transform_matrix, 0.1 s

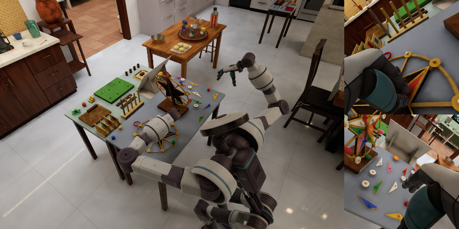R 442 -626 1090, 0 0 -100, 100 0 0, 119, tips 21 -14 152, 30 130 154, 6 130 155. L 698 -93 836, 4 1 -100, -98 -18 -4, 0, tips 22 -47 153, 34 -66 155, 9 -69 154. Base. Camera -61 690 2085, 44 -54 -71, -79 -62 -2
right matrix: 0.000 1.000 0.000 0.442 1.000 0.000 0.000 -0.626 0.000 0.000 -1.000 1.090; gripper: 0.119; thumb: 0.021 -0.014 0.152; index: 0.030 0.130 0.154; middle: 0.006 0.130 0.155
left matrix: 0.182 -0.983 0.037 0.698 -0.983 -0.182 0.010 -0.093 -0.003 -0.038 -0.999 0.836; gripper: 0.000; thumb: 0.022 -0.047 0.153; index: 0.034 -0.066 0.155; middle: 0.009 -0.069 0.154
base: 0.000 0.000 0.000

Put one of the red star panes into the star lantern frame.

left matrix: 0.183 -0.983 0.035 0.697 -0.983 -0.182 0.015 -0.093 -0.008 -0.037 -0.999 0.836; gripper: 0.002; thumb: 0.022 -0.046 0.153; index: 0.034 -0.067 0.155; middle: 0.009 -0.070 0.154
